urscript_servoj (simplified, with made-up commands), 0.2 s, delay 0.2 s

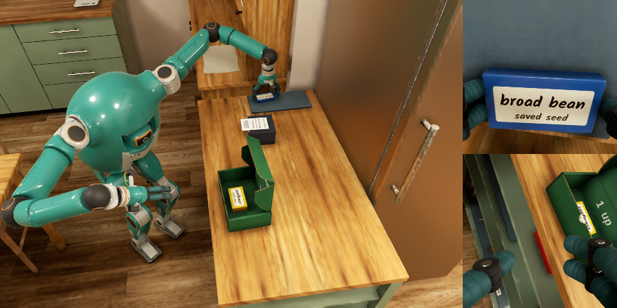R joints 73 83 -22 104 125 -73 2, 503 -190 1013, 10 75 -65, 75 37 55, 40, tips 0 -30 145, 12 28 147, -12 28 147. L joints 103 121 -91 95 103 -83 50, 348 619 881, -11 8 -99, -58 -81 0, 94, tips 0 58 146, 12 -53 147, -12 -53 147. Torso joints 375. Base. Camera 1144 -567 1898, -47 53 -71, 77 64 -3
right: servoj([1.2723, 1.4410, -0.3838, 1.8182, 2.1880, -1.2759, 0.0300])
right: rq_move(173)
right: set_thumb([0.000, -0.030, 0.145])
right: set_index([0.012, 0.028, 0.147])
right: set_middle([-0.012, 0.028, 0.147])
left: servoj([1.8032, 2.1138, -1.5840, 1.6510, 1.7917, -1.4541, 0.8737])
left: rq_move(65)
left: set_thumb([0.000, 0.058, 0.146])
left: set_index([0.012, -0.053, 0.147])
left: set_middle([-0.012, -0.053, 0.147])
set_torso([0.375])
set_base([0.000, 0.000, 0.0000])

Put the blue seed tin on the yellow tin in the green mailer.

right: rq_move(174)
right: set_thumb([0.000, -0.029, 0.145])
right: set_middle([-0.012, 0.029, 0.147])
left: rq_move(103)
left: set_thumb([0.000, 0.043, 0.146])
left: set_index([0.012, -0.039, 0.147])
left: set_middle([-0.012, -0.038, 0.147])
set_base([0.000, 0.000, -0.0005])
